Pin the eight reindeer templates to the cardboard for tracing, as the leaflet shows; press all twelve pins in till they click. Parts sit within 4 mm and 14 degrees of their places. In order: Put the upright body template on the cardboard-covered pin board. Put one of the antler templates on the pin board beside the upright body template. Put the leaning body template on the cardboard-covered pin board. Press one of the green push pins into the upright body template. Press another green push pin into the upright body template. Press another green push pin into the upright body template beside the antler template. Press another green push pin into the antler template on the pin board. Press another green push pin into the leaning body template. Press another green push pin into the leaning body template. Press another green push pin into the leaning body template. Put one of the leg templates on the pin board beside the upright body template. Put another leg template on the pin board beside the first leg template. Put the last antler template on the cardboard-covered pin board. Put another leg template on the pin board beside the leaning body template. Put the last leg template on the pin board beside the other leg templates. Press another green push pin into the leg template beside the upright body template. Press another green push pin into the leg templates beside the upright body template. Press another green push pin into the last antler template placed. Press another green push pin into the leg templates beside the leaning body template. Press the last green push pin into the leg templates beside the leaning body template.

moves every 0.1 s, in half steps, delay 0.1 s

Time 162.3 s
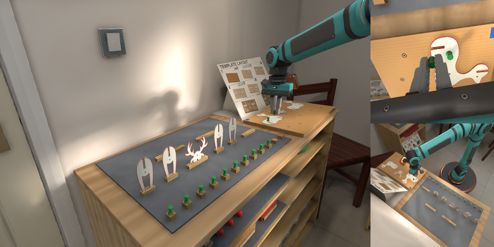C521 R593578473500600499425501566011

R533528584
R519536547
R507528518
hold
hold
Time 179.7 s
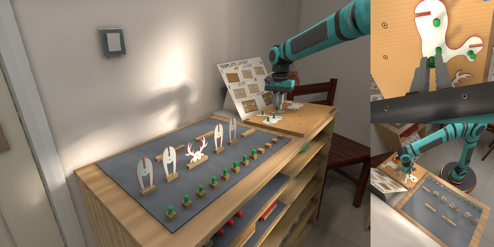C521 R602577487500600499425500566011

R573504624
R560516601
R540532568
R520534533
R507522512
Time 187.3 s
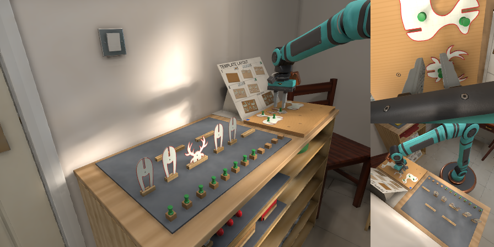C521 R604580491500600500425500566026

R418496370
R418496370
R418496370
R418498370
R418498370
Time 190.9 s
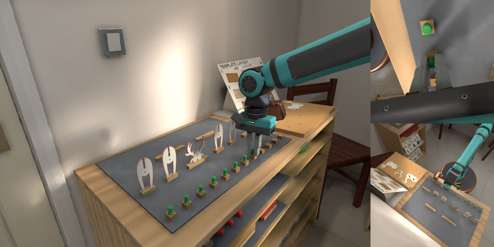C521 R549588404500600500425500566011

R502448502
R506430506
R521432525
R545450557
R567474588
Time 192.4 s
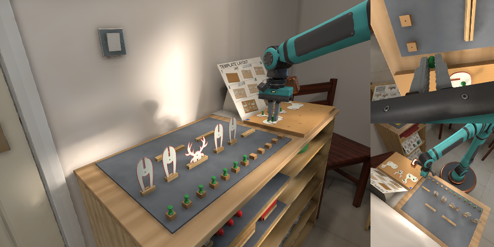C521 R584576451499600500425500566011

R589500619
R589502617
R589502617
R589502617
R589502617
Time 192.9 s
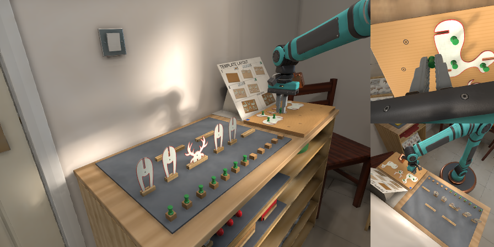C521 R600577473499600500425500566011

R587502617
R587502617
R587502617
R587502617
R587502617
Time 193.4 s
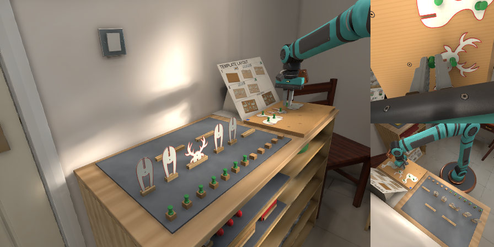C521 R619578499499600500425500566011

R587502617
R576510602
R556526573
R530534540
R513526515
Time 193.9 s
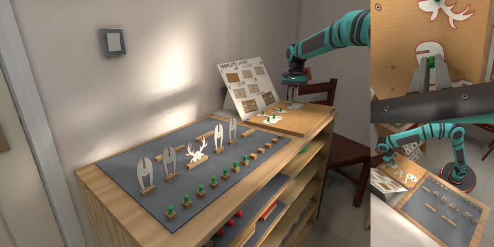C521 R634580519499600500425500566011

hold
R500500498
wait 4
R498496496
hold
hold
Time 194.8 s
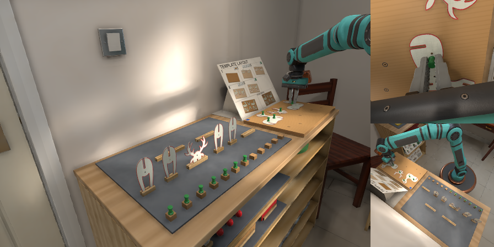C521 R635583522500600500425500566011

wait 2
R500498496
R498502496
R498506496
R498510498
R500510498
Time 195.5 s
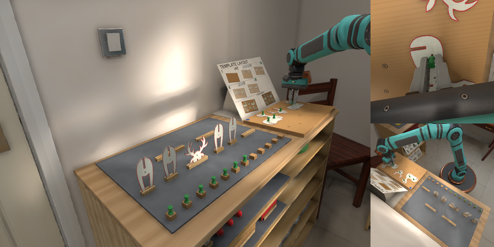C521 R635584521500600500425500566011

R500512498
R500512498
R500514498
R500516498
R500516498
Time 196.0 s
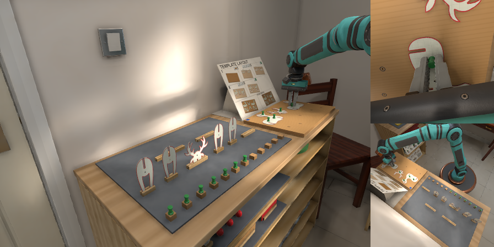C521 R635586521500600500425500566011

hold
R500508498
R500500498
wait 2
R500496498500500500515
hold
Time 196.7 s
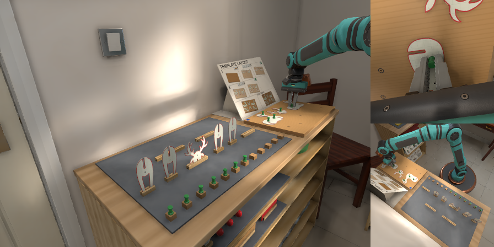C521 R635588521500600500425500566011

hold
hold
R498492498
R498474498
R492458492
R469450476
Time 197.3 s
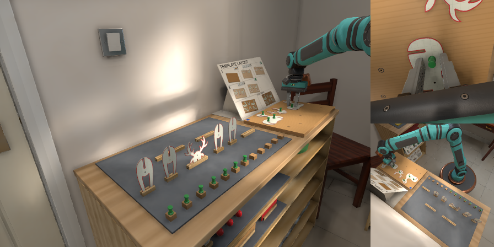C521 R635586521500600500425500566026

R441458455
R416472439
R406486433
R410506435
R423522446
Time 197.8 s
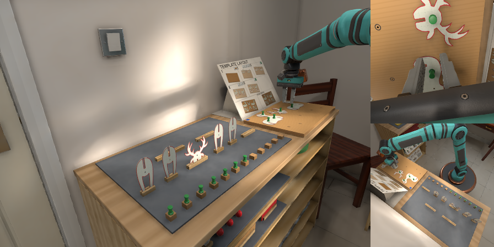C521 R622580512500600500425500566026

R450536463
R473540480
R491530490
hold
hold
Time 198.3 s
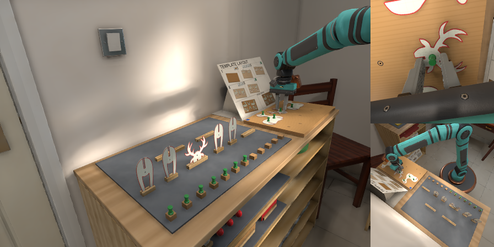C521 R614587506500600500425500566026

hold
R500496498500500500474
hold
hold
hold
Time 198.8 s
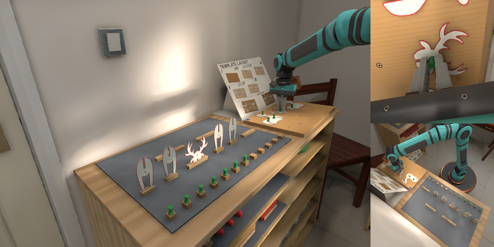C521 R614587506500600500425500566011

hold
R498500498
R498504498
R498510498
hold
R500504498
R500498498
hold
R500496498
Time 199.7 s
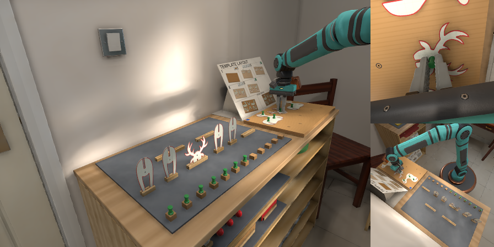C521 R614587506500600499425500566011

hold
hold
R500494498
R500492498
R500490498
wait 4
R498494498
R498496498
R498500498
hold
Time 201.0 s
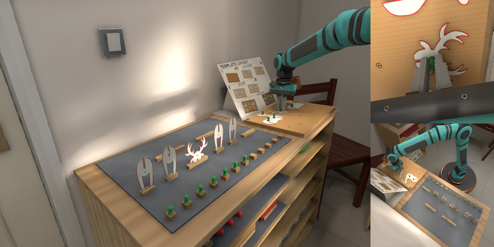C521 R614587506500600500425500566011

hold
R500498498500500500515
hold
hold
hold
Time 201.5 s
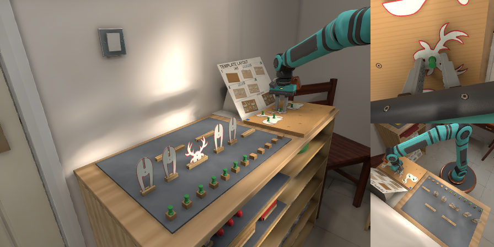C521 R614588507500600500425500566026

R498492496
R498470494
R491446484
R469446454
R445462417
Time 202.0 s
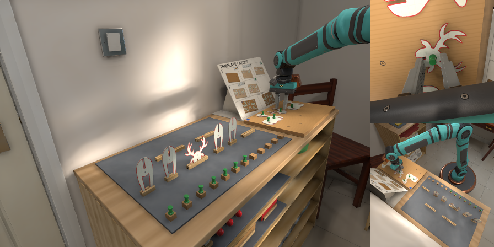C521 R613582505500600500425500566026

R425482388
R419490374
R417494373
R415496373500500500500
R415498373
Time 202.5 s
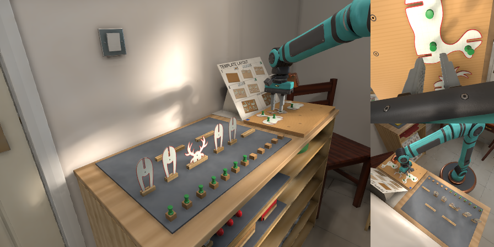C521 R597580481500600500425500566026

R414498371
R416496371
R416496371
R417496373
R415498373
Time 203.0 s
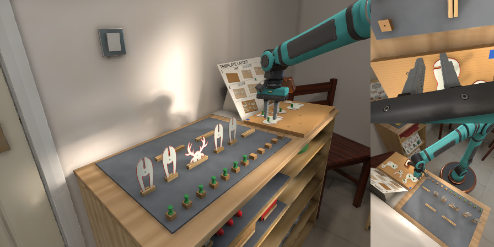C521 R580580456500600500425500566026

R415498373
R415496373
R417496373
R417496373
R417496373
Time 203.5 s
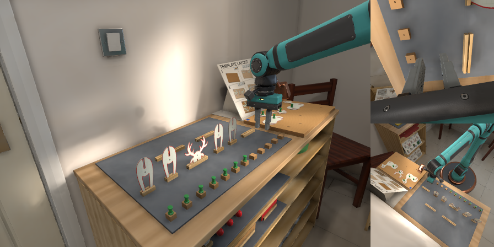C521 R563579430501600501425500566026

R415496373
R415496373
R417498373
R421508380
R430520392
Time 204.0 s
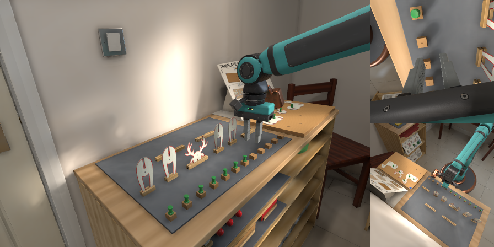C521 R546579405501600501425500566026

R449540423
R469550456
R489542483
R496524494
hold
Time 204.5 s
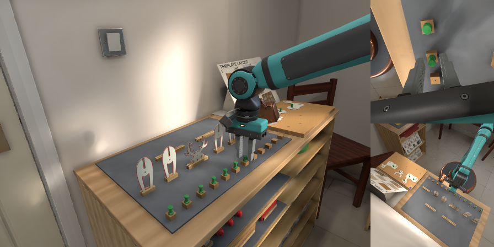C521 R540587395500600500425500566026

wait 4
R502498500
hold
R504500500
hold
R502498500
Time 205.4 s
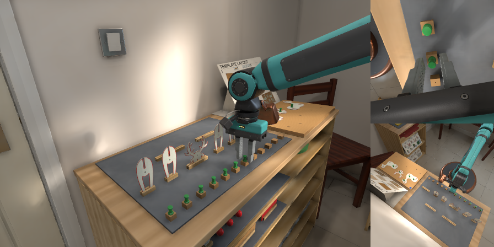C521 R540588395500600500425500566026

hold
hold
R502498500500500500474
hold
hold
hold
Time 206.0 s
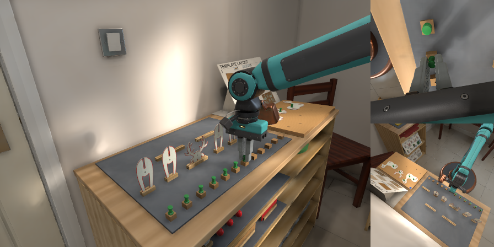C521 R540588395500600500425500566011

R500488498
R500466498
R502444500
R504426502
R515422515
R532426538
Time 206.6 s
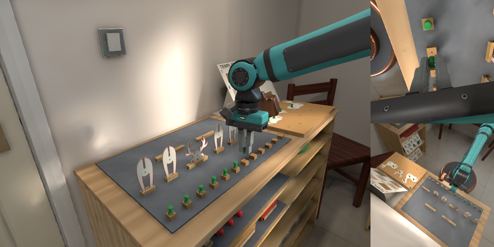C521 R540578396500600500425500566011

R556444567
R576468594
R588490609
R593500617
R595504619
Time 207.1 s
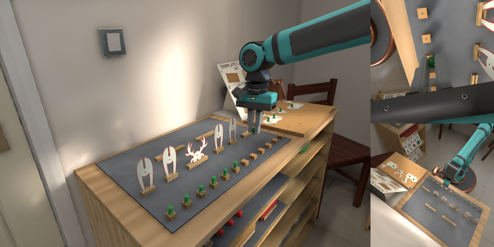C521 R552571411499600499425500566011

R597506619
R597506619
R597506619
R595508619
R595506619
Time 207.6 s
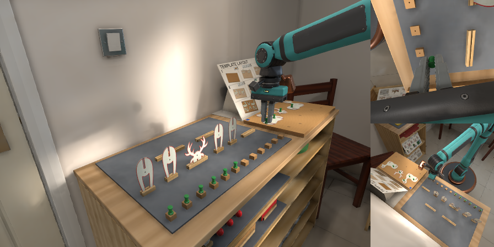C521 R573572437499600499425500566011

R597506619
R597506619
R597506619
R595506621
R595506621
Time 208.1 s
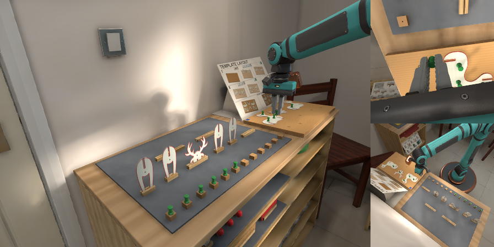C521 R592574462499600499425500566011

R595506619
R595506619
R595506619
R595506619
R595508619
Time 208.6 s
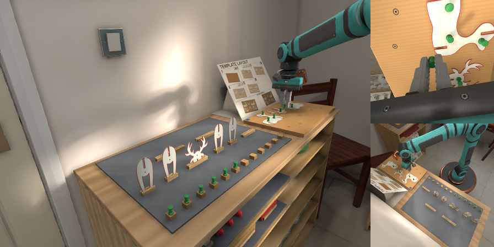C521 R611575486499600499425500566011

R593506617
R593506619
R593506619
R593506619
R593506617
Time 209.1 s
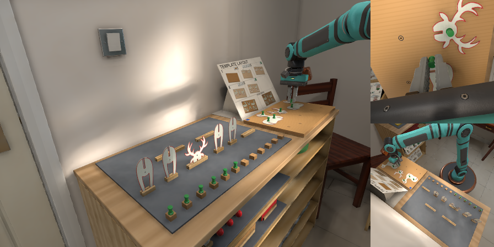C521 R630577510500600499425500566011

R593504617
R580514600
R558530571
R532536538
R513526515
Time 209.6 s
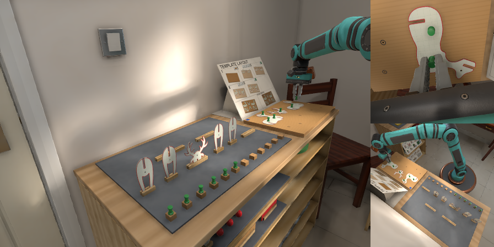C521 R644580528500600499425500566011

hold
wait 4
R498496496
hold
hold
R498498496
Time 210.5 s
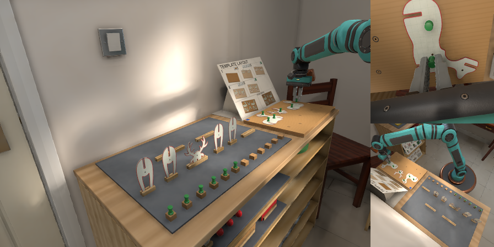C521 R645583530500600500425500566011

R498502498
R498506498
R500510500
R500512498
R500512498
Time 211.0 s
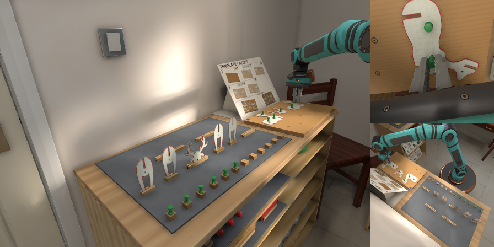C521 R644584530500600500425500566011

R500512498
R500514498
R500516498
R500516498
R500514498
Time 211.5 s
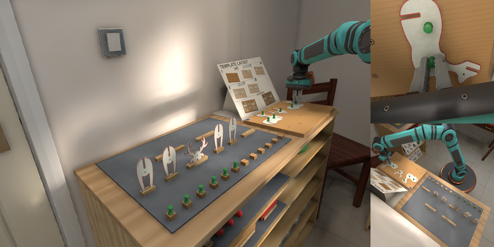C521 R645586530500600500425500566011

R500508498
R500502498
hold
hold
R500496498502500500515
hold
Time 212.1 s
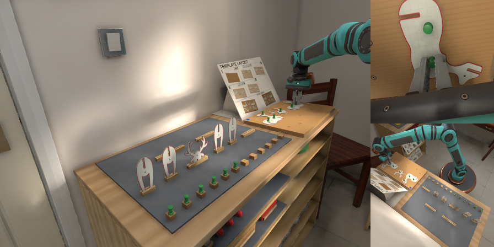C521 R645587530500600500425500566011

hold
hold
R498488496
R496464494
R485446481
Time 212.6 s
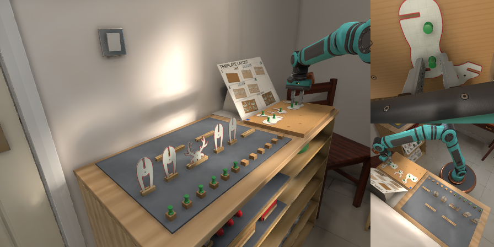C521 R645586530500600500425500566026

R459448448
R433466414
R413484389
R407492381
R405494381
